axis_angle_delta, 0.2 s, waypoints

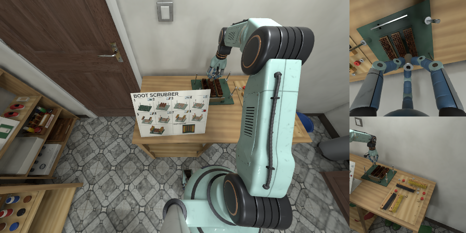R 634 -44 184, 6 -1 -100, 70 71 4, 16, tips 0 -15 146, 14 8 146, -15 8 146. Base. Head 0 62. Camera 34 210 741, 47 0 -88, 0 -100 0

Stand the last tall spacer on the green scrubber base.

position: 3.6 3.6 1.2; rotation: 0.41 -0.91 -0.04 1.3; gripper: 0.1; thumb: 0.0 0.6 -0.2; index: -0.9 -0.5 -0.4; middle: 0.9 -0.5 -0.4
base: 0.0 0.0 0.0
